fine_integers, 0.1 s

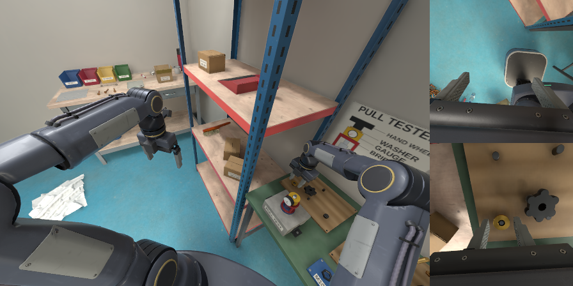R 590 -216 29, 0 0 -100, -71 -70 0, 42. L 331 315 267, 0 0 -100, 0 -100 0, 110. Base. Camera 52 28 667, 71 24 -66, 33 -95 0
58978,-21624,2881,28986,-12104,-8,4176,33103,31465,26716,31408,2,-33,11000,0,0,0

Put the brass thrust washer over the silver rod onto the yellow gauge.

58976,-21621,2232,28985,-12107,-7,4176,33104,31482,26710,31410,1,-16,11000,-12,-3,0
